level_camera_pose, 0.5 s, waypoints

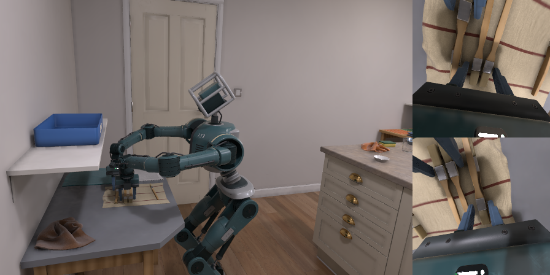R -446 640 1396, 4 97 -22, -97 -1 -22, 31. L -372 649 1312, -5 98 20, 96 0 28, 54. Base. Camera 1426, 1 24 97, 100 -4 0
R388660599504597478403499478031 L407662578495598520596500528054 B500500500

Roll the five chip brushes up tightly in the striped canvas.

R388660599504598478403499477028 L407662578495598519596500527051
